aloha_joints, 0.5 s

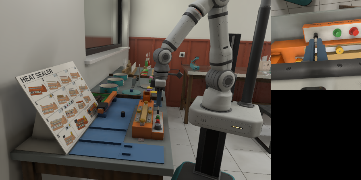R joints 45 8 135 1 36 25, 308 -244 893, 1 0 -100, 94 35 1, 5. Torso joints 428. Base. Camera 1154 49 1201, -86 -43 -27, -45 89 3
[0.781, 0.141, 2.357, 0.010, 0.636, 0.429, 0.05, 0.428, 0.000, 0.000, 0.000]

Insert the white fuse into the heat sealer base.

[0.780, 0.160, 2.363, 0.010, 0.610, 0.429, 0.05, 0.428, 0.000, 0.000, 0.000]
